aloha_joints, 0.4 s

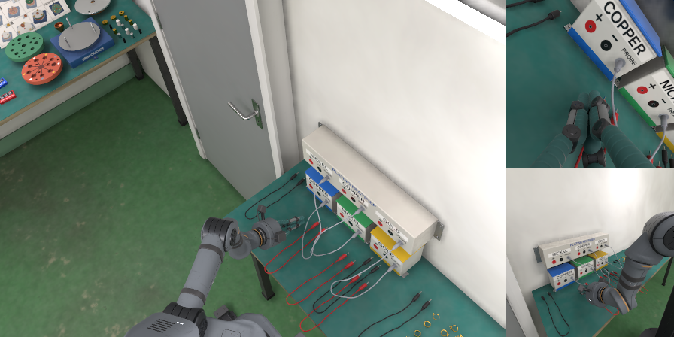R joints -37 90 88 80 56 -61 98, 415 -464 835, 2 -88 -48, 1 -48 88, 2. Torso joints 844. Base. Camera -430 100 2564, 53 -27 -80, -60 -79 -14
[-0.640, 1.570, 1.534, 1.402, 0.982, -1.066, 1.709, 0.01, 0.844, 0.000, 0.000, 0.000]

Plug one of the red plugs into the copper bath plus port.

[-0.682, 1.679, 1.528, 1.455, 0.894, -1.109, 1.775, 0.20, 0.844, 0.000, 0.000, 0.000]
